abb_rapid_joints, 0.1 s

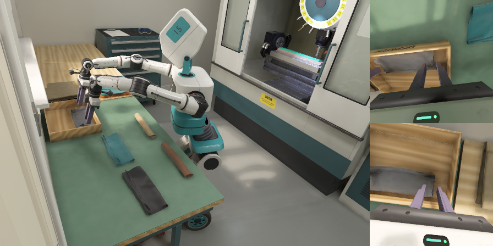R joints 103 11 -116 31 -62 72 -4, 716 -187 67, 28 11 -96, 34 -94 0, 36. L joints 112 4 -120 60 112 -65 70, 634 33 67, 30 -4 -95, -32 94 -14, 34. Torso joints 228. Base. Camera 363 1351 837, -19 -84 -51, -98 17 8
T_ROB_R: MoveAbsJ [102.5,11.3,-115.9,31.2,-62.5,71.8,-3.5], vmax, fine, tool0;
T_ROB_R: g_MoveTo 36.1;
T_ROB_L: MoveAbsJ [112.4,4.2,-120.5,60.2,112.5,-65.1,69.9], vmax, fine, tool0;
T_ROB_L: g_MoveTo 33.7;
Set_torso [228.2];
Set_base [0.0,0.0,0.0];

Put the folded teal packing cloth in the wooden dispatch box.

T_ROB_R: MoveAbsJ [102.7,11.4,-115.9,31.6,-62.5,71.8,-3.3], vmax, fine, tool0;
T_ROB_L: MoveAbsJ [112.4,4.1,-120.4,60.1,112.5,-65.3,70.0], vmax, fine, tool0;
Set_base [0.1,0.0,0.0];
